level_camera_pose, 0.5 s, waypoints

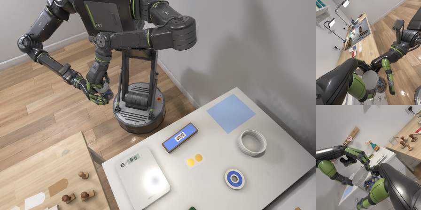R -289 661 501, 99 7 7, 7 3 -100, 96, tips 15 -8 124, 22 107 124, 4 101 125, -12 102 122, -27 99 105. L -298 615 495, 3 100 2, 71 -4 70, 54, tips 12 -12 124, 24 -80 126, 7 -82 126, -10 -43 56, -22 -41 51. Camera 799, -4 85 52, 100 5 0
R428665375599507507507503400096t500500500i500500500m500500500r500500500l500500500 L426654374503600502571496570054t500500500i500500500m500500500r500500500l500500500

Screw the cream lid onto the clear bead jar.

R409664374599507507507503400094i499497501m500501500l500502499 L447655357502600502552497585038t508457487i497521496m499521495r500501500
